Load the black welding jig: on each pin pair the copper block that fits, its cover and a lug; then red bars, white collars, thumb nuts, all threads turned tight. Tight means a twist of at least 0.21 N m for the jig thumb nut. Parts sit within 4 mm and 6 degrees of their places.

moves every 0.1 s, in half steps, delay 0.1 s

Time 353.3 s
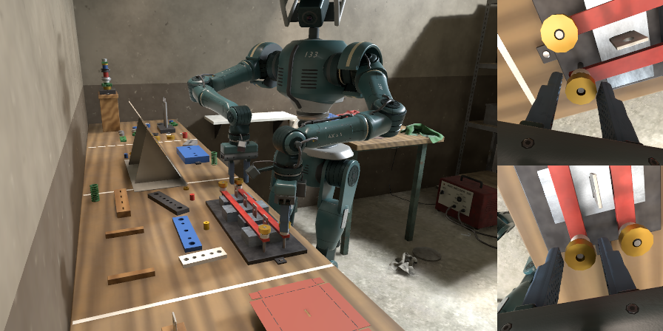C517 R492602537500600500415500448037e455534600 L522605457500600501502499600037e588541491

R500500500502384501500 L500500500500402500500
R500500500500384500500 L501500498500402500500
R500500500501384498500 L500500500502402501500e500504500
R500500500500384500500 L500500500501402498500
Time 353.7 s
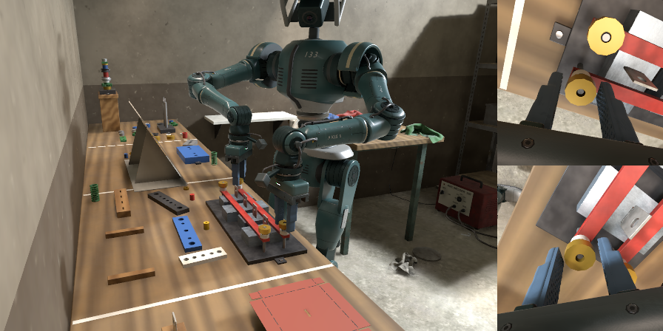C517 R492602537500600500481500402037e454531599 L522605457500600500437500577037e588543492

R501498498500384500500 L500498500501402498500
R500498500502386501500 L500500500500402500500
R500500500502386501500 L500500500500402500500
R500500500500384500500 L500500500500402500500
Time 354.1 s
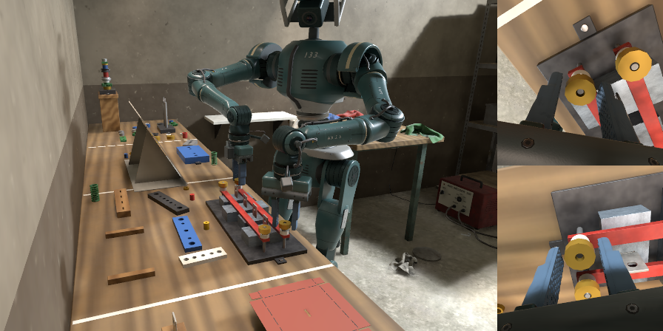C517 R492602537500600501550500414037e454529599 L522605457500600500404500526037e588544492

R500500500500384500500 L500500500502402501500e499504502
R499500502502384501500 L500500500500402500500
R500500500502390501500 L500500500501408498500
R501500498500430500500 L499502502501440498500
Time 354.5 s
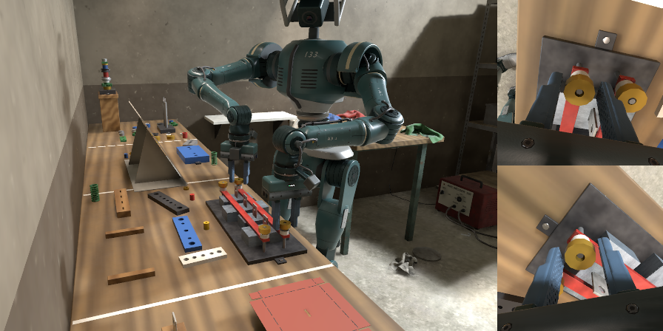C517 R492602537500600501598500478037e454527598 L522605457500600500409500458037e587545493

R498500499500472500500 L500500500500476500500
R500500500
hold
hold
